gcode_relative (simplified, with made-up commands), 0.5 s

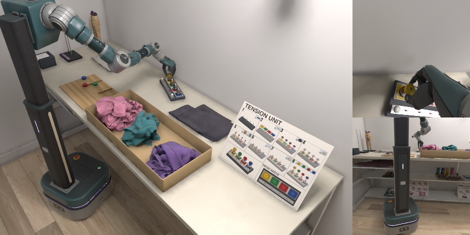R 594 -440 871, -1 0 -100, 53 -85 0, 15, tips 13 26 124, 15 65 125, 7 45 63, -10 43 56, -22 42 51. Base. Camera -908 -1329 1827, 70 39 -60, 49 -87 0

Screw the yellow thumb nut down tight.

G91 G1 X0.4 Y-0.3 Z1.2 A0.0 B0.0 C0.0 S18.4
M100 (thumb) -14.2 -36.4 13.2
M100 (index) -4.9 31.3 12.3
